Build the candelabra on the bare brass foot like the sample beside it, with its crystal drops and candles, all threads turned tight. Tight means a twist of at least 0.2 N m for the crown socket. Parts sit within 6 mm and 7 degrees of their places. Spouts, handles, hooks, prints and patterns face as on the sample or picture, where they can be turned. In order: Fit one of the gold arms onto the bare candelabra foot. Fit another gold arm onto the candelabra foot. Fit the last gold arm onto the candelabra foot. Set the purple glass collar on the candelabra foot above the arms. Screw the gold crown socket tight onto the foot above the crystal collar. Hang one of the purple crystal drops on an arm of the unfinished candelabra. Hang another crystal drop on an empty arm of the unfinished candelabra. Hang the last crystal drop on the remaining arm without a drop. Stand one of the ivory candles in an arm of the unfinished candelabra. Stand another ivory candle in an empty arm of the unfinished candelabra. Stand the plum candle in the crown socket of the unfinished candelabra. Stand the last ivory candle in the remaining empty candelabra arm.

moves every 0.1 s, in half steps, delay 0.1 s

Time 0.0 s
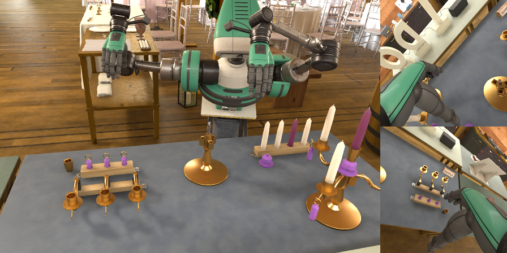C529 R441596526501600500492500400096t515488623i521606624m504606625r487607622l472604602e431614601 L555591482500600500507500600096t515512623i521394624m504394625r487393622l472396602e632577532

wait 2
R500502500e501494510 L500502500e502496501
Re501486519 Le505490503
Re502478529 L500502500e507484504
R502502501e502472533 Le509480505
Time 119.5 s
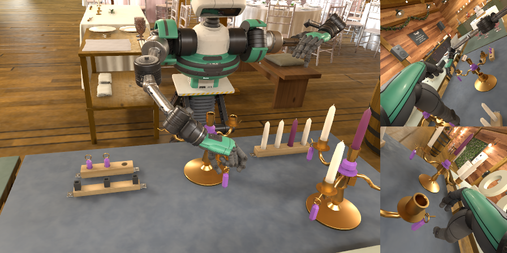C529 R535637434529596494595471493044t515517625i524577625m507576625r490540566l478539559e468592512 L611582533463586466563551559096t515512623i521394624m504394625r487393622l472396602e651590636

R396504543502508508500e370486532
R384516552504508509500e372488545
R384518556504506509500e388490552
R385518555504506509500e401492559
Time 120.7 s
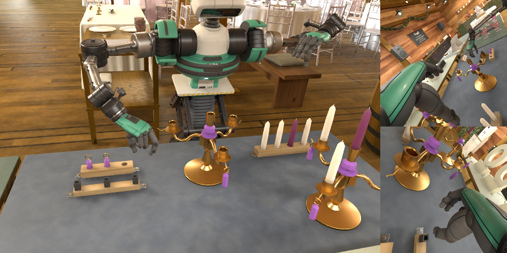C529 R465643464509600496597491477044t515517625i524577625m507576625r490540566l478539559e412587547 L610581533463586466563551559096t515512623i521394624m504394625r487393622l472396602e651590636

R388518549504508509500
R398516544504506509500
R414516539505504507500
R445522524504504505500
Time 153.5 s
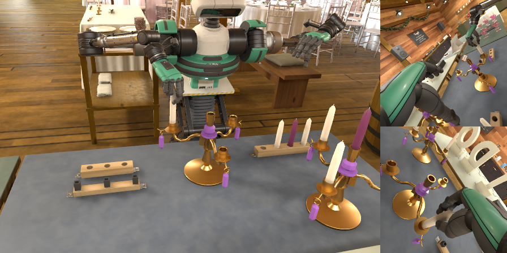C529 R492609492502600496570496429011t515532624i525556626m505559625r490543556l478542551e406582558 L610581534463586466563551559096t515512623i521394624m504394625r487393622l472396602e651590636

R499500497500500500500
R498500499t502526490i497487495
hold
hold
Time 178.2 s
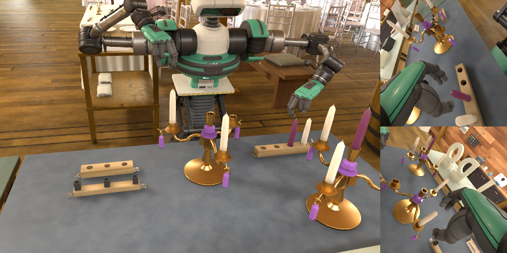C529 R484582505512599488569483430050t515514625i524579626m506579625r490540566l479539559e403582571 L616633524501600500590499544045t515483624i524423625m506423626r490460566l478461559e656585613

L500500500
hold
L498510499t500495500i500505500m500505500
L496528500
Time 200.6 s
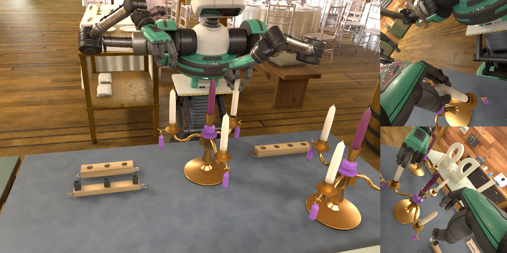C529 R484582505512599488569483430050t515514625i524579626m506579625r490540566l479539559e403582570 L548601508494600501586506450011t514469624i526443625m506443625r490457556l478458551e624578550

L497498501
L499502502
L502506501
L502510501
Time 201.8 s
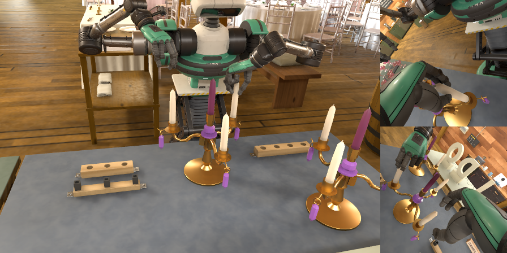C529 R484582505512598488569483430050t515514625i524579626m506579625r490540566l479539559e403582570 L548605508494600501586506450011t516469624i526442625m506443625r490457556l478458551e625581550

L500520500
L500522500
L500522500
L501520498
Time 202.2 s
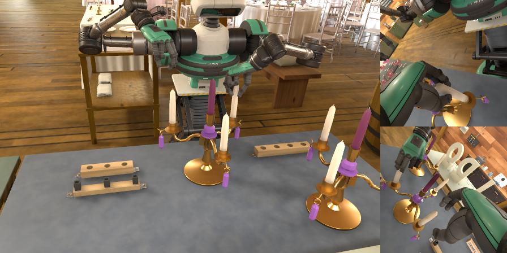C529 R484582505512599488569483430050t515514625i524579626m506579625r490540566l479539559e403582570 L548607508494600501587506450011t516469624i526442625m506443625r490457556l478458551e625582550

L501520498
L500522500e503502502
L500524500
L500522500i494519491m499512494
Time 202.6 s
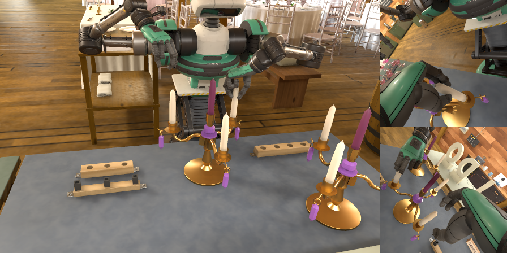C529 R484582505512599488569483430050t515514625i524579626m506579625r490540566l479539559e403582570 L548610508494600501586506450011t517469624i526442625m506444624r490457556l478458551e626583551

L500526500
L501530498t502471488i496516494
L499500497500500500500
hold
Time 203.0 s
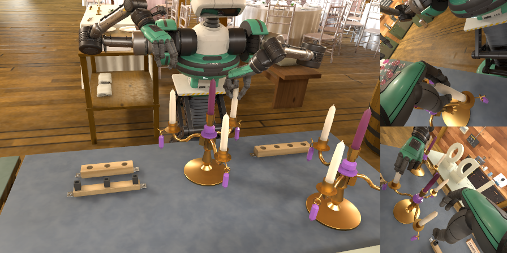C529 R484582505512598488569483430050t515514625i524579626m506579625r490540566l479539559e403582570 L548610509493600500586506450011t516468624i525441626m506443625r490457556l478458551e626583551

hold
hold
hold
hold
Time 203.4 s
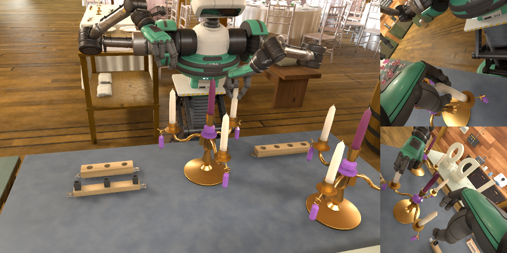C529 R484582505512599488569483430050t515514625i524579626m506579625r490540566l479539559e403582570 L548610508493600500586506450011t516468624i526441626m506443625r490457556l478458551e626583551

hold
L500500500
hold
L500500500
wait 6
Lt502482494i496510496m499508496
Lt500497499i499502499m500501499
Lt500501500i500499500m500499500
L500500500t500501500i501499500m501498500
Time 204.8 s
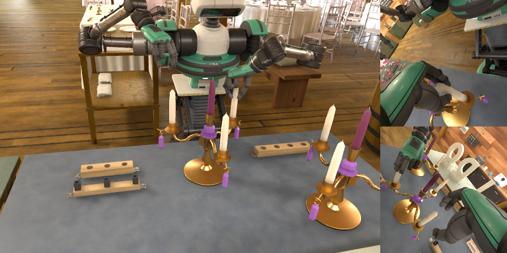C529 R484582505512599488569483430050t515514625i524579626m506579625r490540566l479539559e403582570 L548609508493600500586506450012t516469624i526441626m506443625r490457556l478458551e626583551

Lt500501500i500498500m500498500
Lt500502500i500498500m500498500
Lt500507500i499491499m500491500r500502502l500501502
Lt500512500i498486499m500485500r500501503l500501503
Lt500516500i499484499m500482500r500502507l501502506
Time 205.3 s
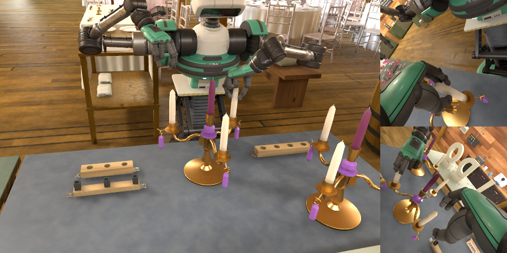C529 R484582505512599488569483430050t515514625i524579626m506579625r490540566l479539559e403582570 L548609508493600500586506450020t516473624i526436626m506438625r490458556l478458551e626583551

Lt499516500i499484500m500483500l500501503
Lt499510500i499490500l501502503
Lt500504500r500500502l501501503
Li499499500r500500502l501501503
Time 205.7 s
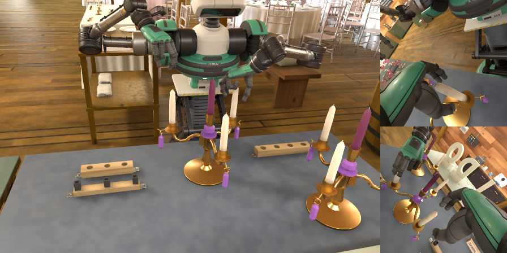C529 R484582505512599488569483430050t515514625i524579626m506579625r490540566l479539559e403582570 L548610508493600500586506450059t515490624i525417625m506417625r490460563l478460556e626583551

Lr500500502
Lr500500502l500500501
hold
L500494500
L500480500501500498500
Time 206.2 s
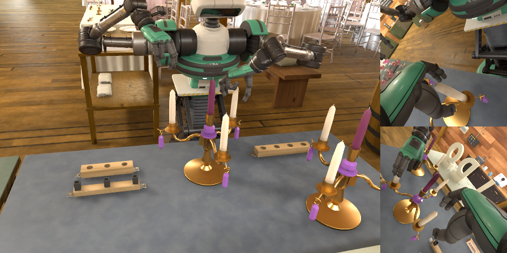C529 R484582505512599488569483430050t515514625i524579626m506579625r490540566l479539559e403582570 L548609508493600500586506450060t515491624i524416625m506416625r490460566l479461559e626583551

L498462499
L498446499
L505436503502500501500
L521432512503500502500e507472508
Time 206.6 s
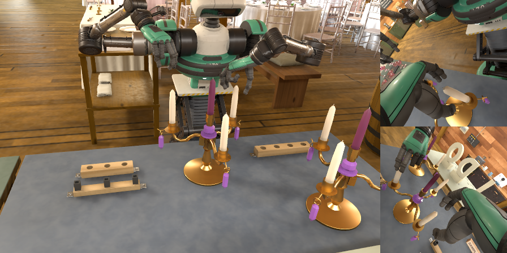C529 R484582505512599488569483430050t515514625i524579626m506579625r490540566l479539559e403582570 L548601508494600501586506450060t515491624i524416625m506416625r490460566l479461559e624580550

L543436526504500505500e525476521
L568446543508500507500e548490541
L582456555509500508500
L578464553508500507500
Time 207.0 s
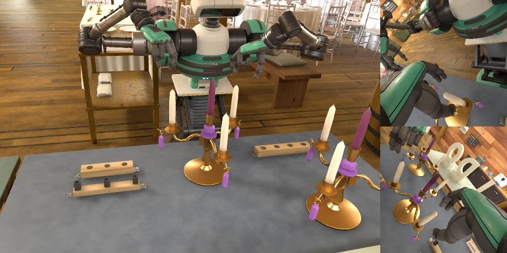C529 R484582505512598488569483430050t515514625i524579626m506579625r490540566l479539559e403582570 L558588515490599505586511451060t515491624i524416625m506416625r490460566l479461559e629575554

L565472543508500507500
L547480531
L530488519505502503500
L514494508
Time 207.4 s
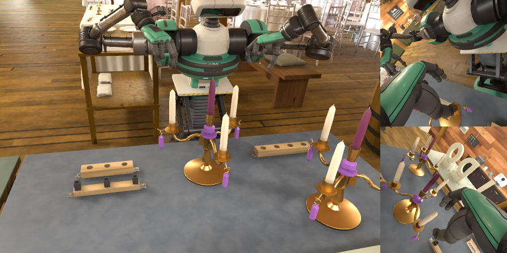C529 R484582505512599488569483430050t515514625i524579626m506579625r490540566l479539559e403582570 L571582524486599508586517451060t515491624i524416625m506416625r490460566l479461559e639577563

L503498502
hold
hold
hold
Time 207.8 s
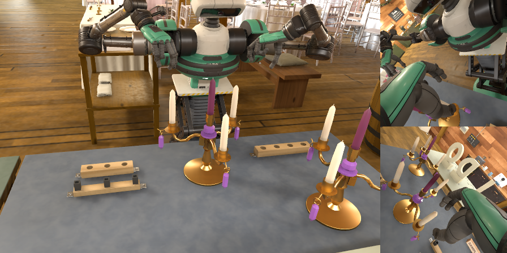C529 R484582505512599488569483430050t515514625i524579626m506579625r490540566l479539559e403582570 L572582524485598510585518451060t515491624i524416625m506416625r490460566l479461559e639577564

hold
hold
hold
hold
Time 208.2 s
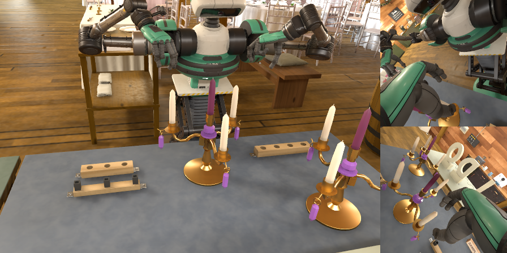C529 R484582505512599488569483430050t515514625i524579626m506579625r490540566l479539559e403582570 L572582524485598510585518451060t515491624i524416625m506416625r490460566l479461559e639577564

hold
hold
hold
hold
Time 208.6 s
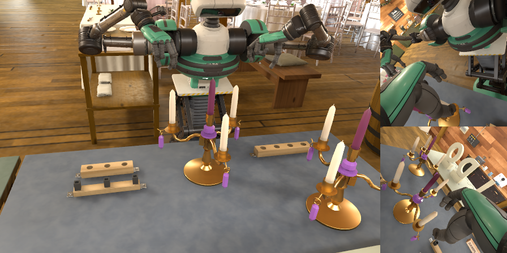C529 R484582505512599488569483430050t515514625i524579626m506579625r490540566l479539559e403582570 L571582524485598510585518451060t515491624i524416625m506416625r490460566l479461559e639577564

done
